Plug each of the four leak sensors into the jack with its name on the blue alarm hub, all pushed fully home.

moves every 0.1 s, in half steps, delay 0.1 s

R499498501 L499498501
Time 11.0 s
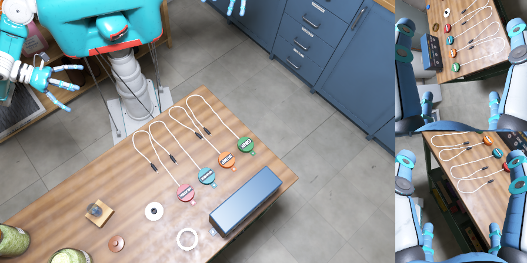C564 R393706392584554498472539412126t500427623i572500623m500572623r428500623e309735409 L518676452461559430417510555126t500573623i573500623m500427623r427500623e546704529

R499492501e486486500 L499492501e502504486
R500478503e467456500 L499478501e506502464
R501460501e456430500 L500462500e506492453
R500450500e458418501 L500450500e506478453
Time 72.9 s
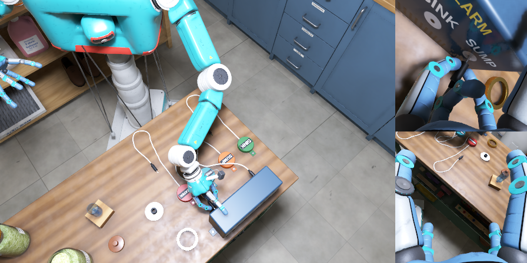C564 R363691384578554469444539427126t500427623i572500623m500572623r428500623e275705435 L510759308547570446546428447066t500597606i509500625m500517579r489500625e510712404

hold
hold
L503496497
L506496496
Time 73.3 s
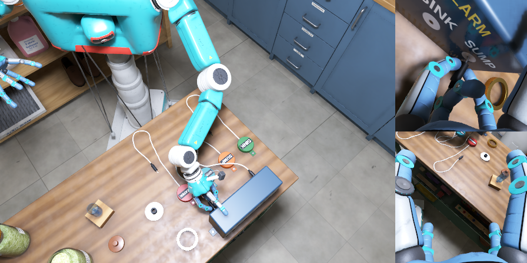C564 R363691384578554469444539427126t500427623i572500623m500572623r428500623e275705435 L511759308547570446546428447066t500597606i509500625m500517579r489500625e510712404

L507496494
L507496494
hold
hold
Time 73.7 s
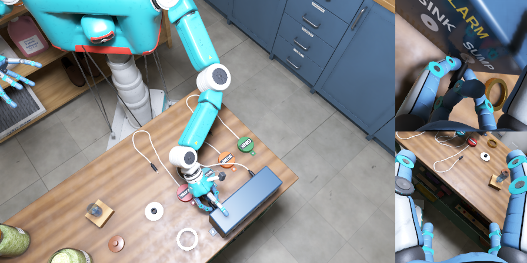C564 R363691385578554469444539427126t500427623i572500623m500572623r428500623e275705435 L511759308547570446546429447066t500597606i509500625m500517579r489500625e509712404

L504498495508500486500
L505498493518500473500
L503498493523500471500
L502498494520500474500
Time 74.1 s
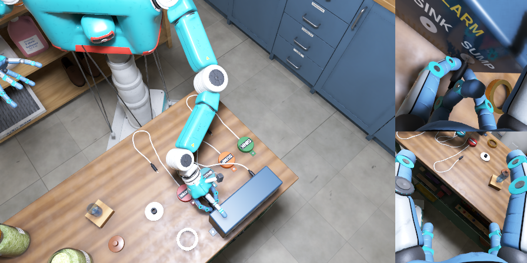C564 R363691384578554469444539427126t500427623i572500623m500572623r428500623e275705435 L511759307555569452538429441066t500597606i509500625m500517579r489500625e503709399

L503496499503500493500
L506496501487500516500
L508496501477500527500
L508496501477500529500
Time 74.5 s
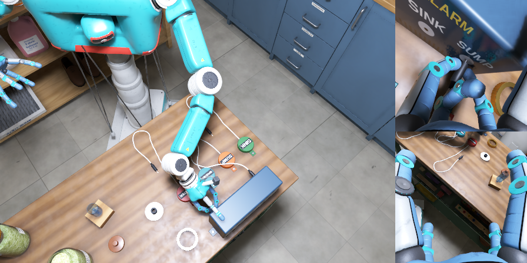C564 R363691384578554469444539427126t500427623i572500623m500572623r428500623e275705435 L511759307554569452538429441066t500597606i509500625m500517579r489500625e506710401

L506496501477500529500
L506496501476500531500
L508496501474500530500
L506496501478500525500
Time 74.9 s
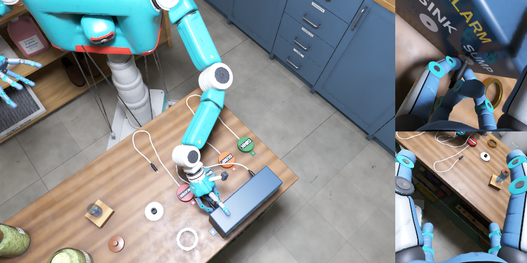C564 R363691384578554469444539427126t500427623i572500623m500572623r428500623e275705435 L512759307539570440554430454066t500597606i509500625m500517579r489500625e514714408

L504496500496500505500
L502496496512500483500
L500496496521500472500
L500496496521500472500
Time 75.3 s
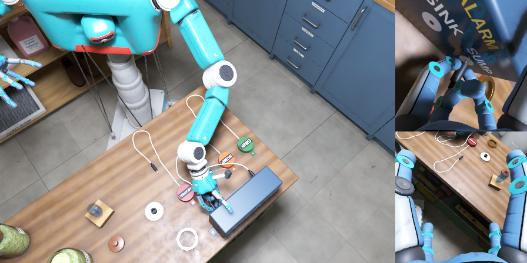C564 R363691384578554469444539427126t500427623i572500623m500572623r428500623e275705435 L512759307540569440553429453066t500597606i509500625m500517579r489500625e512713406

L502496496514500482500
hold
hold
hold
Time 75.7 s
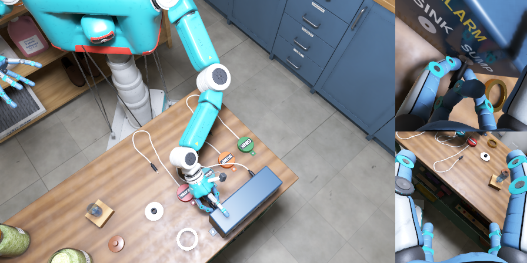C564 R363691384578554469444539427126t500427623i572500623m500572623r428500623e275705435 L512759307547570446546429447066t500597606i509500625m500517579r489500625e509711403

Li509500500r491500500
hold
Li509500500r491500500
Li508500500r494500500
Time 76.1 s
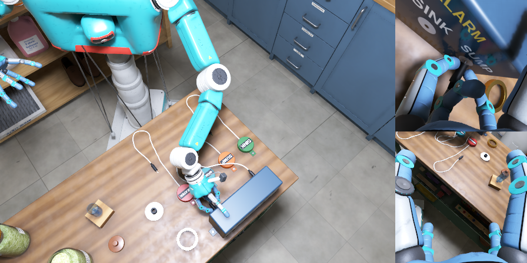C564 R363691384578554469444539427126t500427623i572500623m500572623r428500623e275705435 L512759307547570446546428447066t500597606i513500624m500517579r485500625e509711403

Li503500499r499500499
Li500500499r501500499
hold
Lr501500499
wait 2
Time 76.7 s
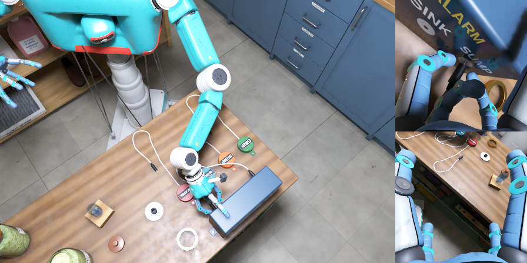C564 R363691384578554469444539427126t500427623i572500623m500572623r428500623e275705435 L512759307547570446546428447066t500597606i518500624m500517579r482500623e509711403

L497498507497500497500
L491500511493500495500
L485502520490500493500
L483500523489502491500
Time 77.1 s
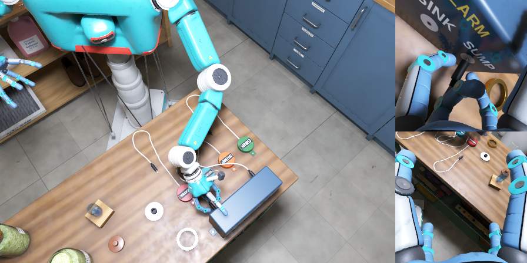C564 R363691384578554469444539427126t500427623i572500623m500572623r428500623e275705435 L510759309549566443543425450066t500597606i518500624m500517579r482500623e510713405

L487500520491502492500
L491500511492502494500
hold
hold
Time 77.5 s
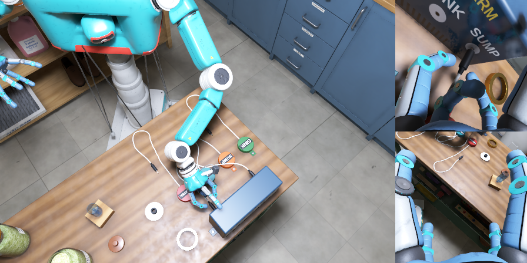C564 R363691384578554469444539427126t500427623i572500623m500572623r428500623e275705435 L508760311551560439538420454066t500597606i518500624m500517579r482500623e512715407

L499496502
hold
Li492500499r508500500
Li483500493r516500494
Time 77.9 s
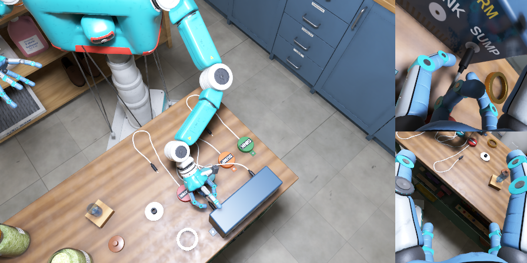C564 R363691384578554469444539427126t500427623i572500623m500572623r428500623e275705435 L508760311551560439539420454066t500597606i518500624m500517579r482500623e512715408

Li483500492r516500493
Li483500491r517500491
Li484500490r517500490
Li483500488r517500488
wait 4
L504496495
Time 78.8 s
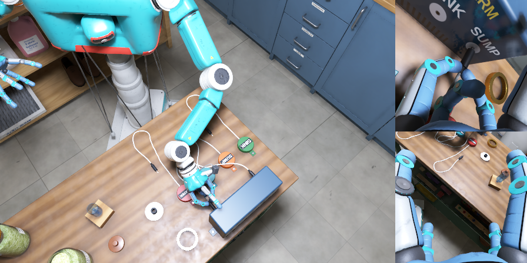C564 R363691384578554469444539427126t500427623i572500623m500572623r428500623e275705435 L508760311551560439539420454066t500597606i508500620m500517579r492500621e512715408

L508496491
L511496490
L514496487
L518496484
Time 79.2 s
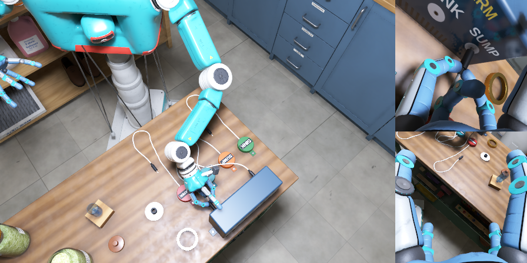C564 R363690385578554469444539427126t500427623i572500623m500572623r428500623e275705435 L508760311551561439539420454066t500597606i508500620m500517579r492500620e511715407

L519496482
L520496480
L520496480
hold
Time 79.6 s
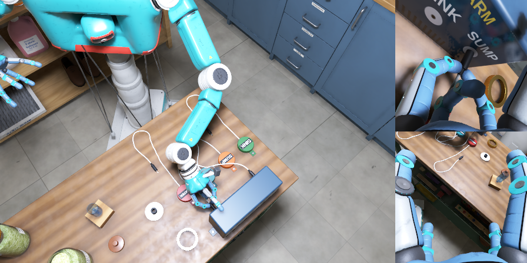C564 R363690385578554469444539427126t500427623i572500623m500572623r428500623e275705435 L509760309551561439539421453066t500597606i508500619m500517579r492500620e511715406

L515496485
L509496493
L504496502
L501496503
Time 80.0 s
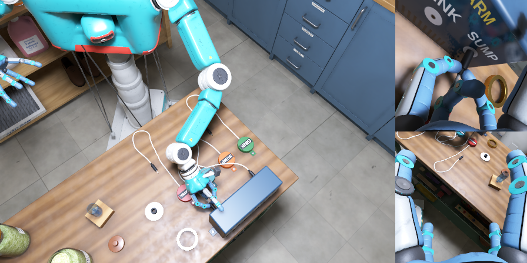C564 R363691385578554469444539427126t500427623i572500623m500572623r428500623e275705435 L509760309551560439539420454066t500597606i508500619m500517579r492500620e511715407

hold
hold
hold
Li497500497r502500497
Li509500499r491500499
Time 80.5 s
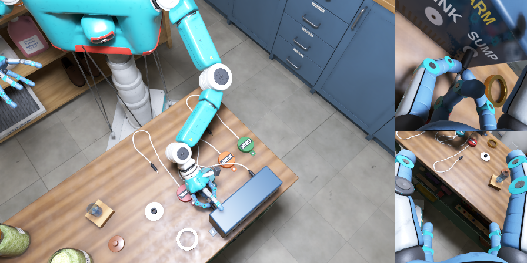C564 R363691384578554469444539427126t500427623i572500623m500572623r428500623e275705435 L509760310551560439539420454066t500597606i508500620m500517579r492500620e511715407

hold
Li509500499r491500499
Li510500502r491500502
Li505500503r496500503
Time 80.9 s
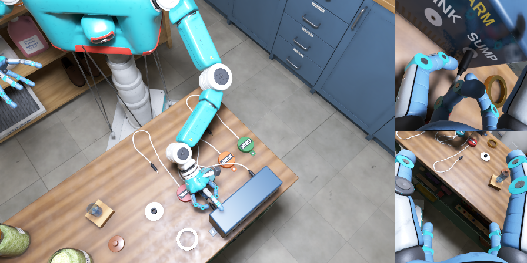C564 R363691384578554469444539427126t500427623i572500623m500572623r428500623e275705435 L509760310551560439539420454066t500597606i516500618m500517579r484500618e511715407

Li501500504r499500504
hold
Li498500502
Lr501500501
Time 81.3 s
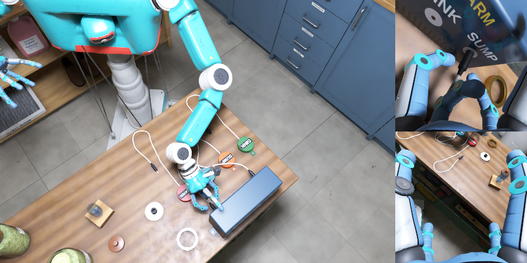C564 R363691384578554469444539427126t500427623i572500623m500572623r428500623e275705435 L509760310551560439539420454066t500597606i519500623m500517579r481500623e511715407

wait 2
L493484510
L485470524
L484462547
L484462567e540508535
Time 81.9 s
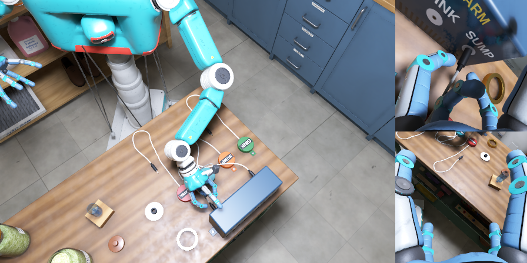C564 R363691384578554469444539427126t500427623i572500623m500572623r428500623e275705435 L507756313551560439539420454066t500597606i518500623m500517579r481500623e515715409

L491470586499502497500
L498480600
L504488606
L505494609498500499500
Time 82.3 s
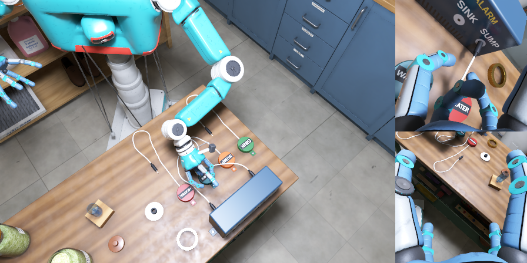C564 R363691384578554469444539427126t500427623i572500623m500572623r428500623e275705435 L505751332551559438537419454066t500597606i518500623m500517579r481500623e527716421

L506498607498502499500
L508500606498502499500
L508500606498502499500
L508502606
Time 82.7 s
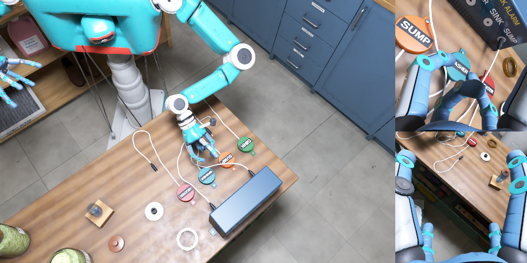C564 R363691384578554469444539427126t500427623i572500623m500572623r428500623e275705435 L506751355550558436536418455066t500597606i518500623m500517579r481500623e537715436

L508506606498502499500
L508510606
L507518604499500497500
L505530594
